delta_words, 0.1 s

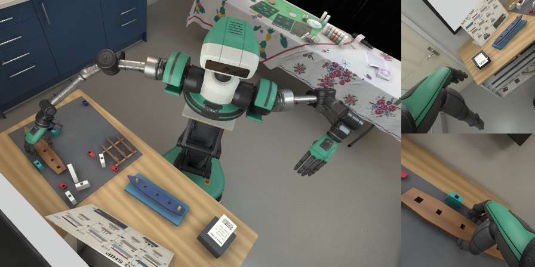R -559 1120 607, 6 100 -6, -66 -1 -75, 48, tips 16 16 124, 21 78 125, 4 78 125, -13 78 121, -28 76 109. L 557 782 471, 1 100 0, 70 -1 72, 96, tips 15 12 123, 21 -106 124, 4 -106 125, -13 -107 122, -28 -104 102. Base. Camera 1146, 14 81 57, 98 -17 0

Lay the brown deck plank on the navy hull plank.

R up 16 away 1 close 15t503539488i500476495m501485497r500495499l500498500 L right 1 B500500500
